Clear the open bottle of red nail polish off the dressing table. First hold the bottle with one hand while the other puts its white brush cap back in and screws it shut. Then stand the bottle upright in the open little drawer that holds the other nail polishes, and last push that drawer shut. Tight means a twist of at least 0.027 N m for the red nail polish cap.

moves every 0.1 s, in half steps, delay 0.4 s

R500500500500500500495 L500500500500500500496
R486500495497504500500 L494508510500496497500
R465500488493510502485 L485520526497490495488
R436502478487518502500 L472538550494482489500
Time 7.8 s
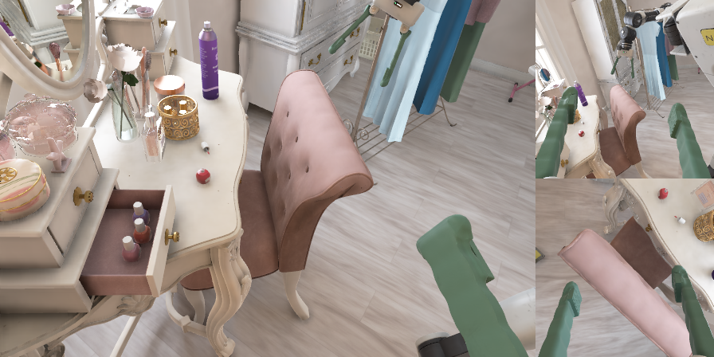C544 R555592440460590484415469543124e656519473 L545548281514507599591539485124e596576171

R412504470482526503487 L460552569492474485490
R397504465478530504500e408530526 L452560578492468482500
R396502464479530506488e409534521 L450562581490466481492
R396500464479530506500e407532514 L453562581490466481500
R396500464479530506487e407534509 L454560579489466482492
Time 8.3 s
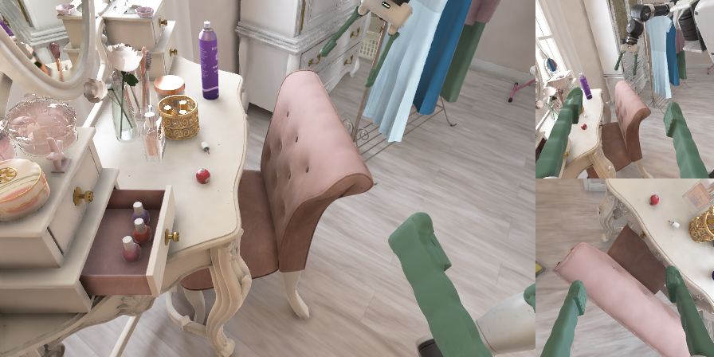C544 R545592436457588482420472553106e649521475 L541554288505510599594534492110e595579173

R396500464478532507500 L452560578489466482500
R396502464478532507487 L451562580490466481492
R397502465479530506500 L453564581490466481500
R397500465479530506491 L454564579489468482492
R402508466482528505500 L452562578489468482500
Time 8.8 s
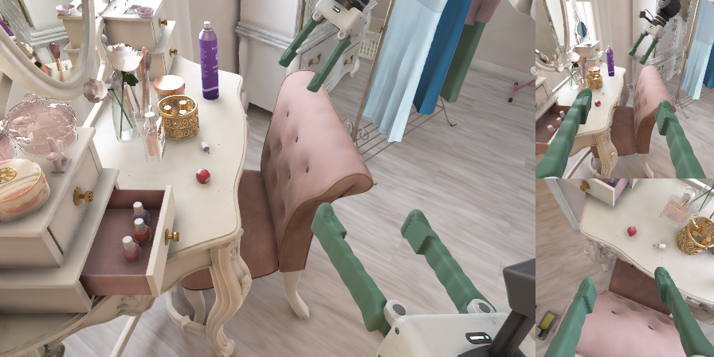C544 R517592427448582477439483577078e623529480 L528570310478520596597518518089e590589185

R409520470485524505500 L452562578489466482496
R426536478490516505500 L460554569490470484500
R447550485496508504500 L471542551494476489500
R465550488 L482526529495484493500
R477540490
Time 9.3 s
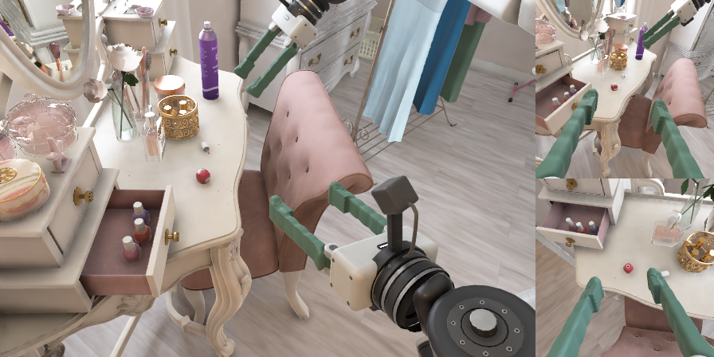C544 R490594417439576478463498593062e599538477 L516587331457534584590504544071e581595205

R486524495 L499500501
R496510499500500500500
hold
hold
L500500500
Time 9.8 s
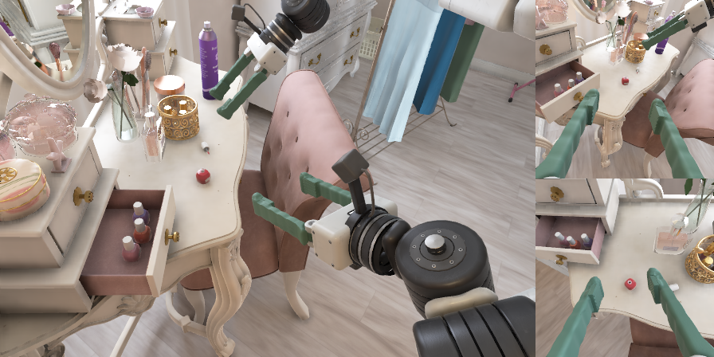C544 R478605414437574478468500595062e588546473 L510595341448541575582500557070e577597220

R500506500 L500506500
R500518500e500518500 L500518500e497512495
R500534500e497538500 L500534500e491522489
R500546500e497550500 L500546500501500499500e489532488
R500552500500500500500e500552500 L499550501e494538489
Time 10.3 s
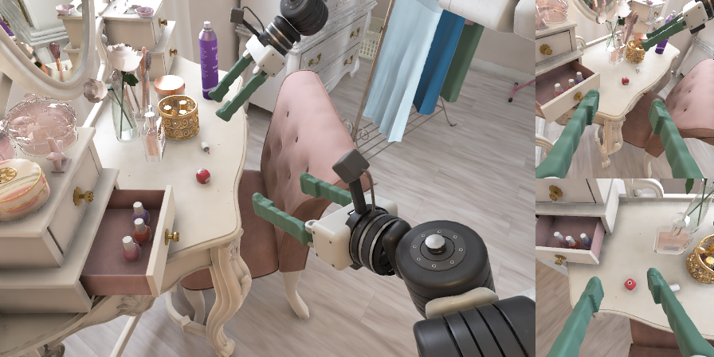C544 R478606414437574478468500595062e587546473 L510595341448541575582500557070e577597220

R500550500e500550500 L500550500e495540493
R500544500e500546500 L500542500e494538495
R500538500e499542501 L500538500e493536496
R500538500e499542501 L500538500e493536496
R500540500e499542501 L500542500e493536496
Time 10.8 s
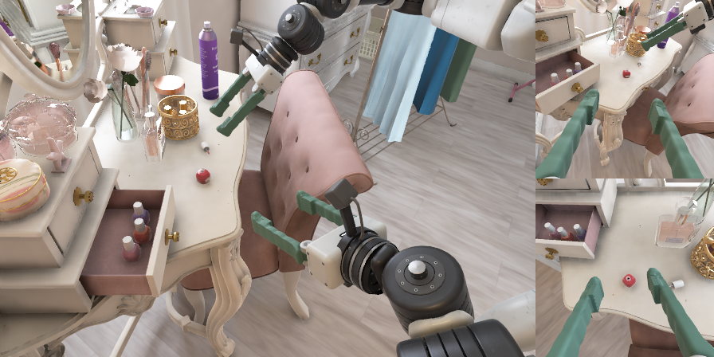C544 R478618414437575479468500595062e587556473 L510606341448541575582499557070e575604217

R500542500e500542500 L500542500e493538496
R500542500e500542500 L499542499e493538496
R500540500e500544500 L499540499e493538496
R500534500e500542500 L500534500e490534496
R499524499e499538501 L501524501499500501500e486528498
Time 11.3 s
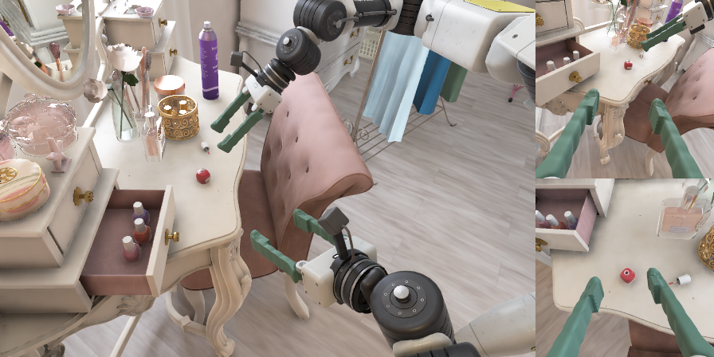C544 R478629414437575479468500595062e587568473 L510617341448541575582499557070e574614216

Re500524500 L500512500e489512498
L500502500
L500498500
hold
hold
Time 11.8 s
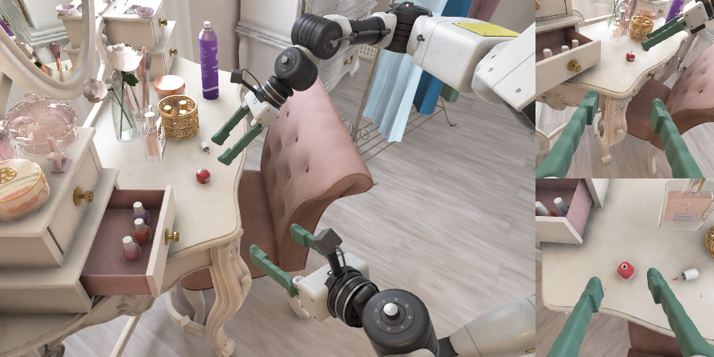C544 R478637414437575479468500595062e587579474 L510626341448541575582500557070e571624215

R493512499
R486524495500500500494
R477538493
R470546492499500501491
R467550489
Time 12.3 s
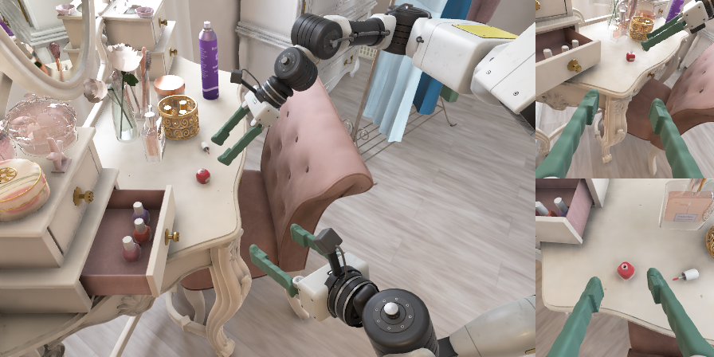C544 R478637414437575479468500595062e587580473 L510626341448541575582500557070e571624215

R470548489501500501495
R474540490
R480530493
R487520497
R491512498
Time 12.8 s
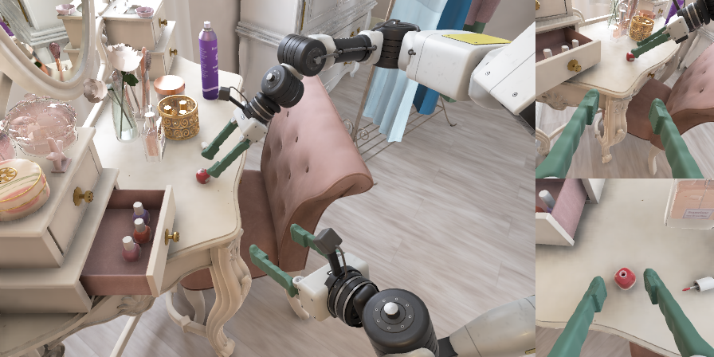C544 R470648411437574478468501595050e582588470 L510626341448541575582500557070e571624215

R496506499
R499502499500500500497
hold
R500500500500500500460
R500500500500500500460
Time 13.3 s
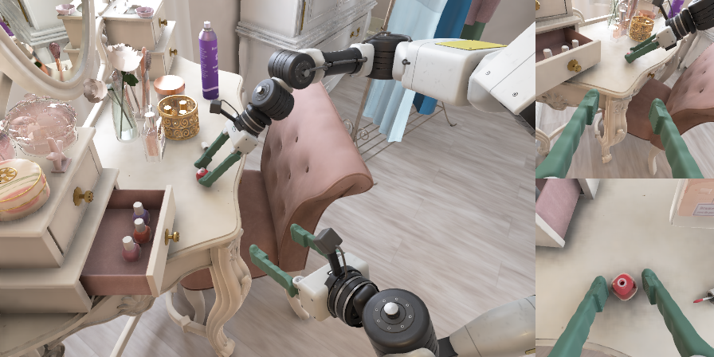C544 R466654410437574478468500595048e578595467 L510626341448541575582500557070e571624215

R500500500500500500460
hold
R500500500500500500460
R500500500500500500465
hold
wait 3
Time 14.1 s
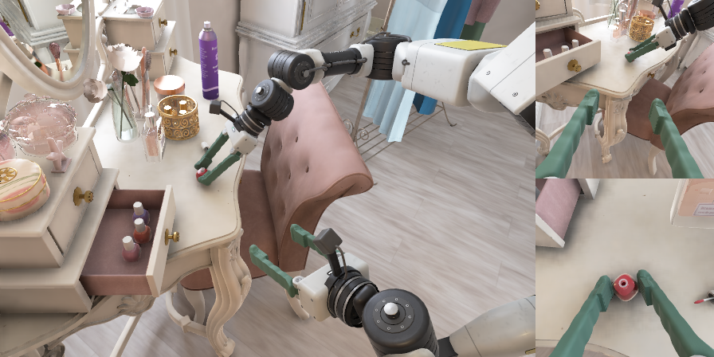C544 R466654410437574479468500595034e578595467 L510626341448541575582500557070e571624215

R504488493
R509476484
R518466468
R527464452
R534478434
R539494422
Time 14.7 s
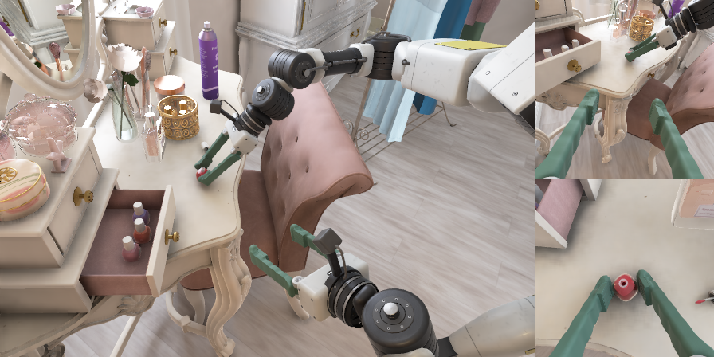C544 R467653409436574478468500595034e578595467 L510626341448541575582500557070e571624215

R543504418
R542506419
R533516436
R524526455
R515528471
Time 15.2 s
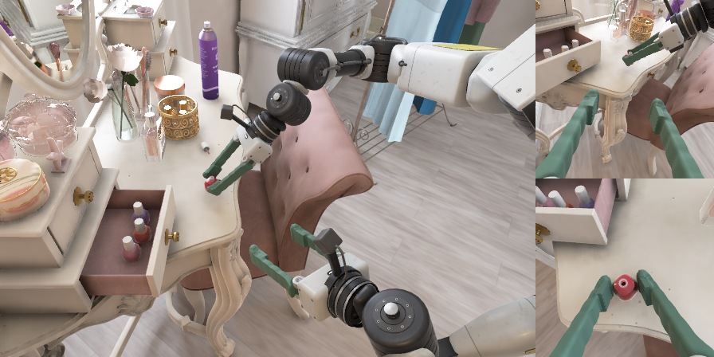C544 R475647393436574479468500595034e575596465 L510626341448541575582500557070e571624215

R510524482
R504516493
R501510499
R500506500
R500502500500500500516
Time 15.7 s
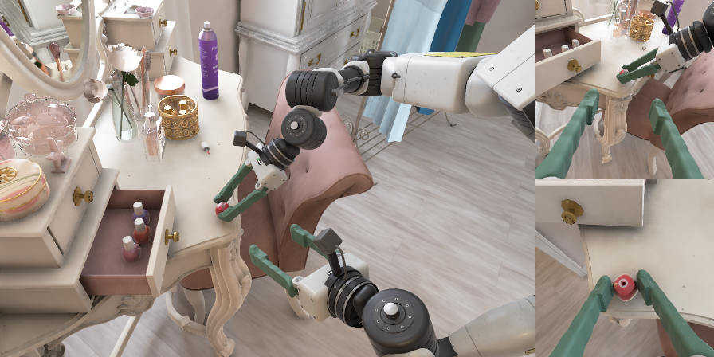C544 R482653380437574479468500595034e570603459 L510626341448541575582500557070e571624215

hold
hold
hold
hold
hold
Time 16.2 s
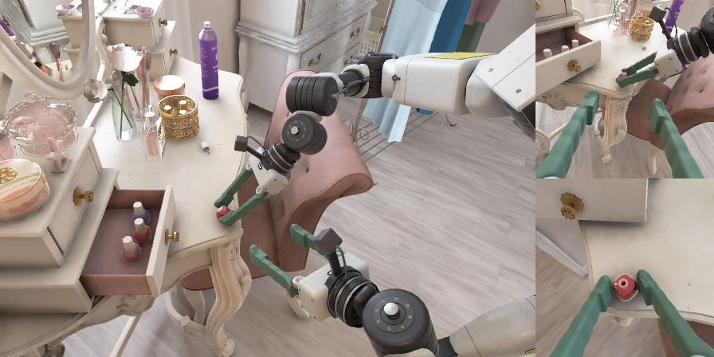C544 R482654379436574479468500595034e570605459 L510626341448541575582500557070e571624215

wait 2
R506492502
R514482505
R525464508
R532446512
R535426512
R533422514499502499503 L499500501
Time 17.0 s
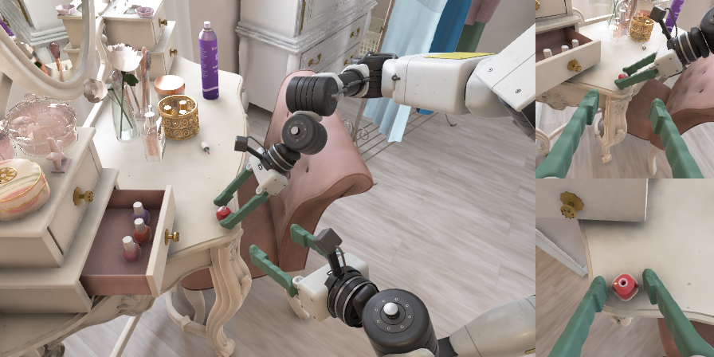C544 R483654379437574479468500595050e570604459 L510626341448541575582500557070e571624215

R517446520494510498503e503456518 L495504509
R498476530487520497506e514460520 L491508519500498500497
R483490544477532493500e524468521 L483514531500496500500
R476490554471540490509e527474521 L478516537500494500496
R477488560470544492500 L477518541500494500500
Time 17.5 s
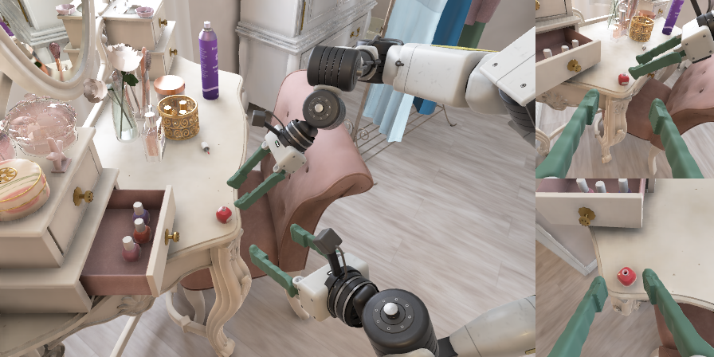C544 R491639382436574478468500595050e571595463 L510626341448541575582500557070e571624215

R477488560468546493513 L477518541500494500500
R477488560468546493500 L477516541500494500500
R477488560470546492504 L477518541500494500497
R478488561470544492500 L476518540501494501500
R478488561470544492500 L475520537
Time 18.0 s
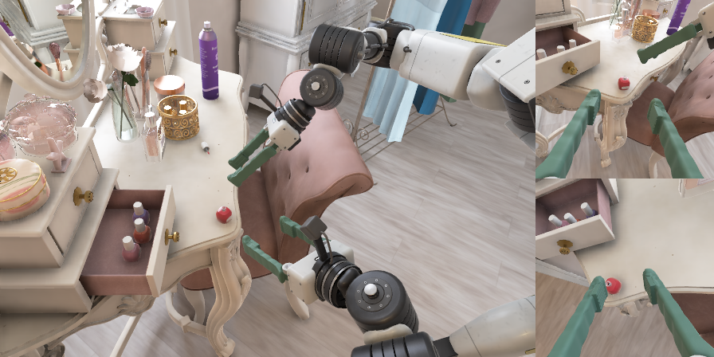C544 R487634394435574483498521598055e576586468 L505630349446541573580500560066e569625223

R476490569471546488500 L478520534499496501500
R471492575475544483484 L481518531500496500500
R473498570485532481500 L486516522
R478500558492520482500 L488512513
R482500551495516482500 L492510512
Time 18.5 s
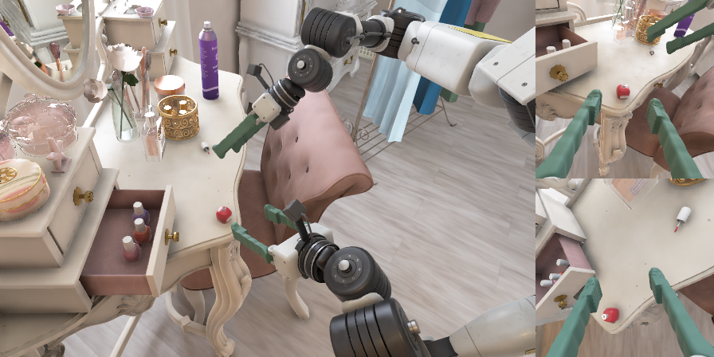C544 R481631410434574489539546579067e582581471 L499635360442541571577500563063e568626234

R483500552495516482478e465494482 L494510510
R483504546496514483500e471478488 L492510509
R484506542498512485500e474464490 L493510507500498500500
R485508538498510485500e471462488 L493508507
R485506538498510485500e472462486 L493506507
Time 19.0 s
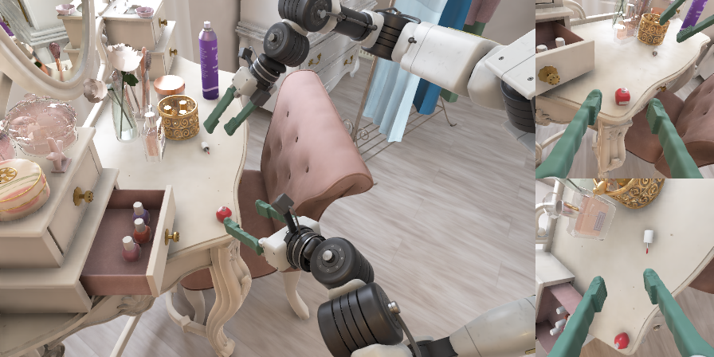C544 R475630428445583494566548558051e576583468 L495639366441541570576499565063e567625240

R485508538498510485500e474462485 L493508507
R485524532499510483500e466470478 L491514510
R481552521500506482500e457480470 L487518515
R479564511502504483500e455492466 L485520516
R482554505502502489500e466496472 L488516513
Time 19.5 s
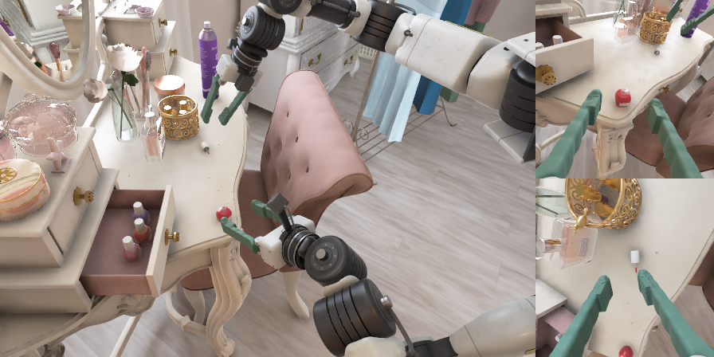C544 R471632439458591496579539548036e569575465 L493641368440541569576500565063e567625243

R492534501502500494500e479494484 L493508507
Re491500495
L500500500
R500500500
hold
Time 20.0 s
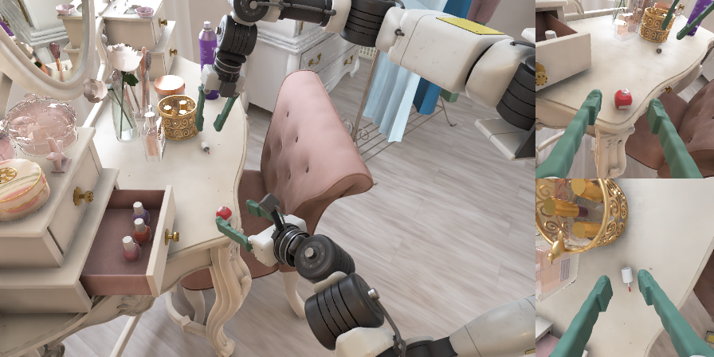C544 R466643444472596497586527543036e558570458 L490645372441541569576499565063e567625247

hold
R497510500499500499497 L495508509500500500496
R494522500499502499495 L487516518500500500490
R492536501 L478526528499500501500
R487540499500500500496 L472530534499500501485
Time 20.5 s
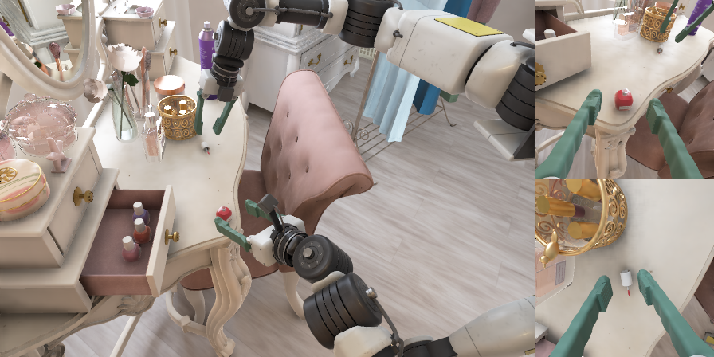C544 R466645444472596498586526544036e557570457 L490646372440541569576500565063e567625247

R490532499 L475526531
R493522499 L480520522
R497514500 L485512514
R497510500500500500494 L492508509
R497506500 L496504504
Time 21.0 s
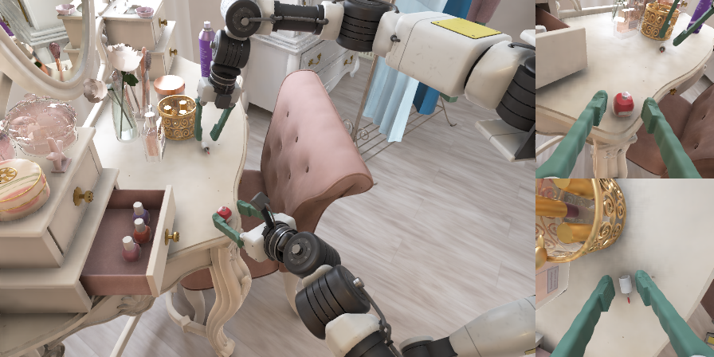C544 R464651444473596498586525543029e555572456 L486651377440541569576500565048e567624254

R499504499
hold
R500500500
R500500500500500500477 L500500500500500500460
L500500500500500500460
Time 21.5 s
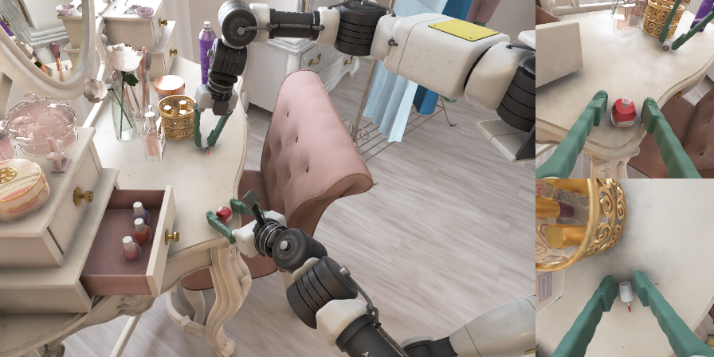C544 R463655444473596497586525543023e554574455 L482654381440541569576500565048e567622261

R500500500 L500500500500500500460
L500500500500500500460
L500500500500500500465
hold
hold
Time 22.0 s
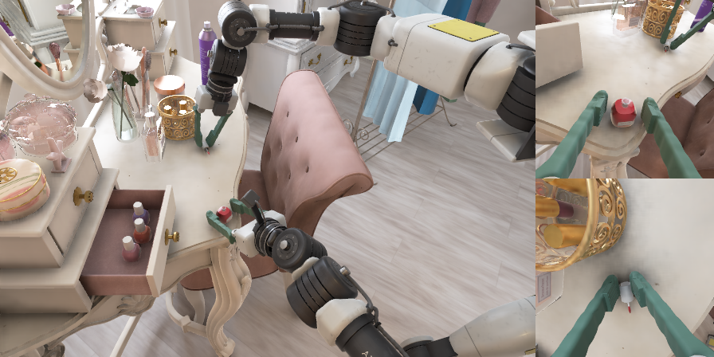C544 R463656444473596498586525543015e554574455 L482654381440541569576500565046e567622261

hold
hold
hold
R504482501500496503500 L503496497
R510462501501492508500 L505490494
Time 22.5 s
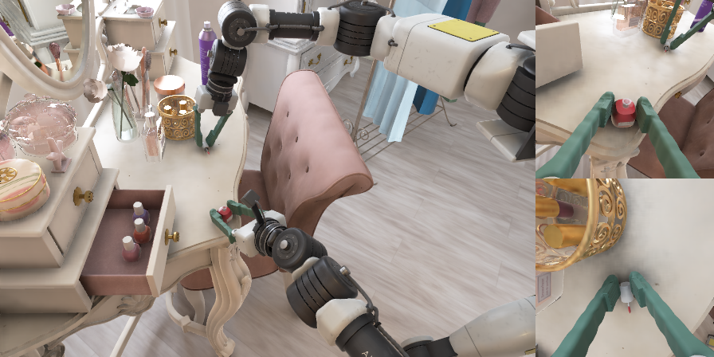C544 R463656444473596498586525543014e554574455 L482654381440541569576500565029e567622261

R517438496501486514500 L509482490
R523424486501478520500 L512476489
R526418467502470525500e577482552 L511476488
R529420449502466531500e583482552 L509478487
R531422434501462535500 L511476488
R532422427499458537500 L512476487
R534420426502456537500 L513474488503502500500
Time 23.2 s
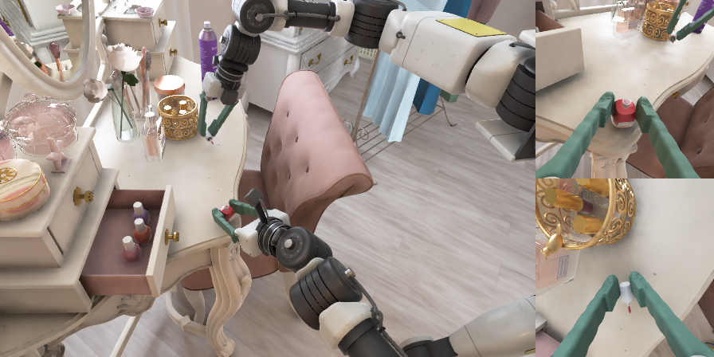C544 R466644443464593496579533552014e564571462 L484651380440541569576501565029e567622257

R533420423502458537500 L513474488504502498500
R533420423501458538500 L516472485504502498500
R533420423501456538500 L518470486504502498500e504508480
R533424423502454540500 L520470486507504498500
R535434424501454541500 L520468486507504498500
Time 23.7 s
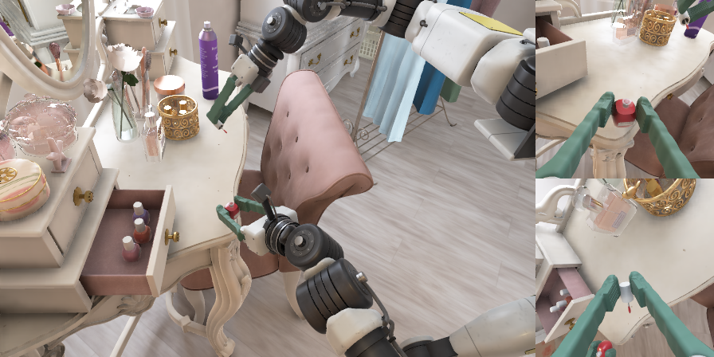C544 R474622426440578482542550575014e585569474 L487644376440540570576500565029e566622252

R535452424501454541500 L523468486507504498500
R535468424503454542500 L522468484508502497500
R535482427503454542500 L523468486508504497500
R535490430501454541500 L520468486508504497500
R534490428501454541500e501508501 L520466486508504497500
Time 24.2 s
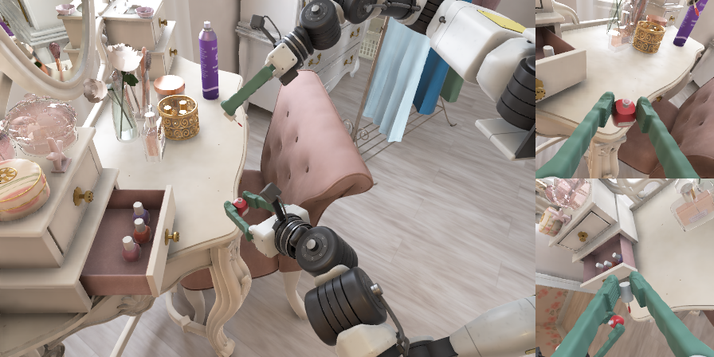C544 R484602405428555457491554584014e602568478 L492636372443538573578496563029e566624246

R535492430503454542500e487512499 L523466486510504498500
R537490428503454542500 L522466484508504499500
R537492428503456542500 L522466484507504498500
R538496427504456541500 L519474487505504497500
R535498430504458538500 L514482491505502497500
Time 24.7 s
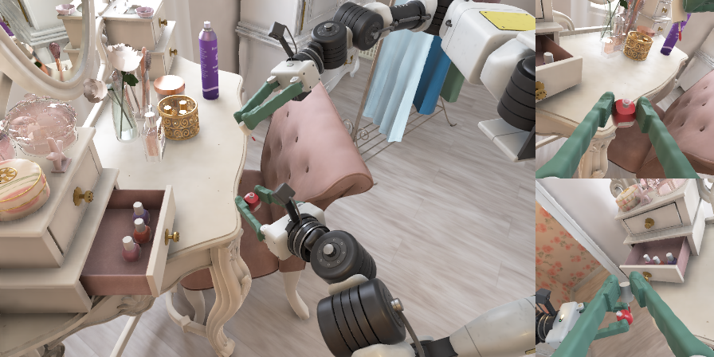C544 R493597385436530429440537571014e609568479 L498627368446534577579489560029e567625240

R520512441502470525500 L508490497503502500500
R504524456499484513500
R497526473
R495520485
R498512493
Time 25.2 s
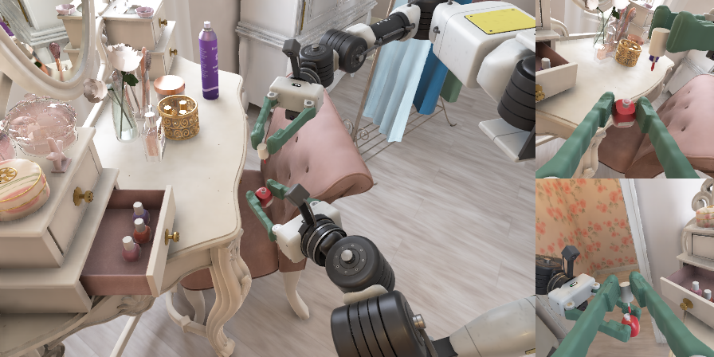C544 R503595366461513409408505540014e599570478 L503620365449530581580483557029e568626235

R500504497
hold
hold
R501502501
R503506503
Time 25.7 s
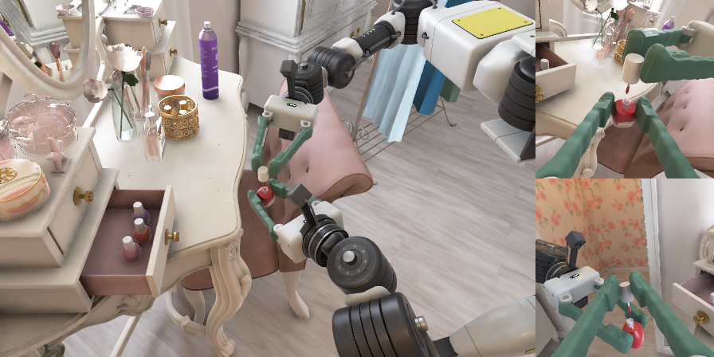C544 R503600359467511406406500533014e591572476 L504619365449529581581484556029e568626235

R504510504
R502512504
R500516503
R500518503
R502520504
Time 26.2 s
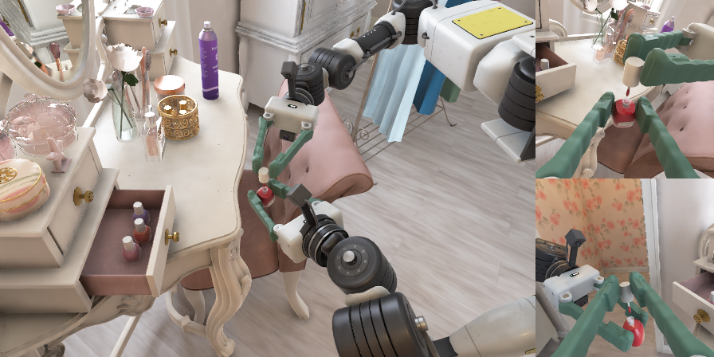C544 R504601359467511406406500533014e592572476 L504619365449529581581484556029e568626235

R502520504
R503516503
R501514501
R500512503
R500510503
